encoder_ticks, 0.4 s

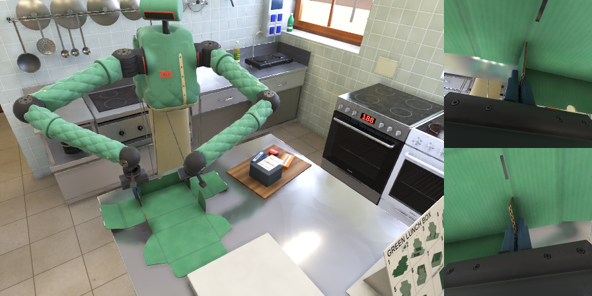R joints 81 59 -98 108 80 -77 44, 720 -334 42, 0 0 -100, 13 -99 0, 2. L joints 79 17 -97 84 114 -88 -107, 692 -101 48, -56 -8 -83, 13 -99 0, 2. Torso joints 764. Base. Camera 1715 -339 938, -76 31 -57, 37 93 1
2969,2716,939,3282,2960,1173,2543,2,2952,2236,944,3004,3342,1046,826,2,764,0,0,2048

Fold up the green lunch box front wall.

2967,2716,938,3281,2960,1176,2548,0,2948,2237,945,3004,3341,1050,822,24,763,0,0,2048
